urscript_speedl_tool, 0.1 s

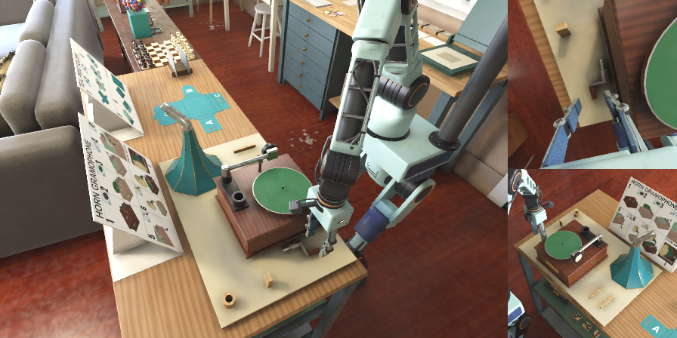R 180 709 422, 1 100 0, -43 0 90, 54. Base. Camera 794, 1 72 69, 100 -1 0

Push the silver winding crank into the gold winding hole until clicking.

speedl(in_tool([0.007, 0.007, 0.073, 0.00, 0.00, 0.00]), a=5)
rq_move(204)
set_base([0.000, 0.000, 0.00])
